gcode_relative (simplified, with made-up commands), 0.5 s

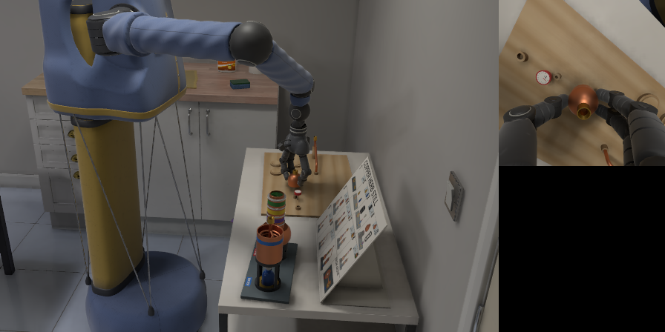R 679 -31 61, 0 0 -100, -75 66 0, 44, tips 0 -33 176, 15 33 178, -15 34 178. Base. Camera 1087 -1845 994, -28 86 -43, 95 32 2

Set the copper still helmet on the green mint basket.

G91 G1 X4.6 Y-52.7 Z90.6 A-0.4 B0.0 C-1.8 S29.5
